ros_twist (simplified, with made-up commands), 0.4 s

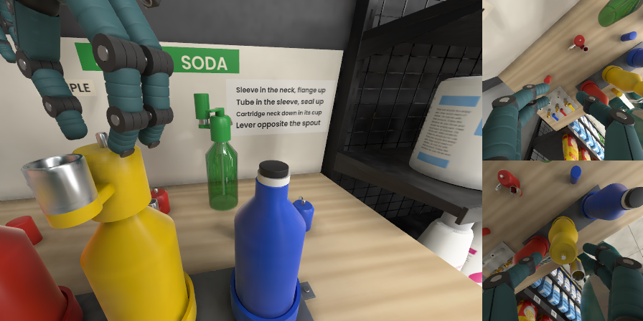R 343 112 275, -1 1 -100, -39 -92 0, 62, tips 0 -40 145, 12 38 146, -12 38 146. L 517 335 361, -1 0 -100, -50 -87 0, 40, tips 0 29 145, 12 -28 146, -12 -28 146. Base. Camera 201 -1 301, 93 -1 -37, -1 -100 0

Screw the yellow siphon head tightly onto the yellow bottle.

right_twist: {linear: {x: 0.001, y: 0.000, z: -0.073}, angular: {x: 0.00, y: 0.00, z: 0.00}}
right_gripper: {position: 0.029}
right_thumb: {thumb_x: 0.000, thumb_y: 0.031, thumb_z: 0.000}
right_index: {index_x: 0.000, index_y: -0.031, index_z: 0.000}
right_middle: {middle_x: 0.000, middle_y: -0.033, middle_z: 0.000}
left_twist: {linear: {x: 0.000, y: 0.000, z: 0.000}, angular: {x: 0.00, y: 0.00, z: 0.00}}
left_gripper: {position: 0.040}
left_thumb: {thumb_x: 0.000, thumb_y: 0.000, thumb_z: 0.000}
left_index: {index_x: 0.000, index_y: 0.000, index_z: 0.000}
left_middle: {middle_x: 0.000, middle_y: 0.000, middle_z: 0.000}
cmd_vel: {linear: {x: 0.000, y: 0.000}, angular: {z: 0.000}}
